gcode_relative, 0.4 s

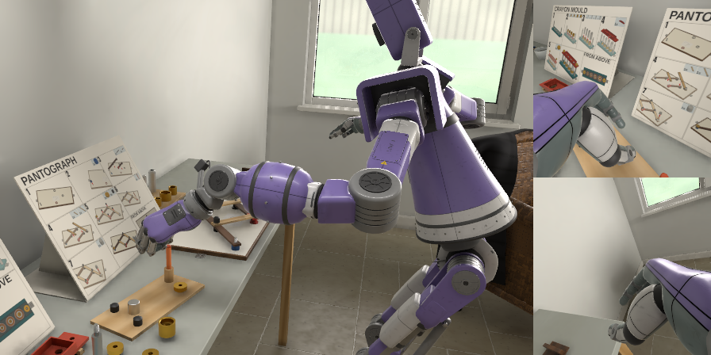R 395 -483 1001, 79 21 -58, 25 -97 0, 19, tips 15 23 124, 15 71 126, 7 44 74, -10 40 66. L 486 553 947, 46 -26 -85, -49 -87 0, 17, tips 15 -24 124, 15 -70 126, 6 -43 74, -10 -40 66. Base. Camera -103 1367 1422, 36 -88 -30, -92 -39 4

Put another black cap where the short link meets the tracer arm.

T1 G91 G1 X0.0 Y0.0 Z0.0 A0.0 B0.0 C0.0 S18.7
T2 G91 G1 X-0.2 Y70.1 Z-32.1 A1.3 B2.6 C9.0 S17.1
